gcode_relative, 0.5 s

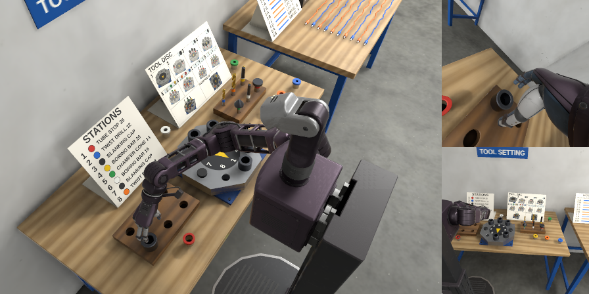R 407 166 917, -1 -1 -100, -10 99 -1, 73, tips 13 -4 104, 20 82 105, 5 82 105, -8 34 55, -18 32 50. Base. Camera -47 472 1997, 33 -52 -79, -84 -54 1

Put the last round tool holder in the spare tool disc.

G91 G1 X4.4 Y16.0 Z-27.8 A0.1 B-0.2 C-0.9 S72.8
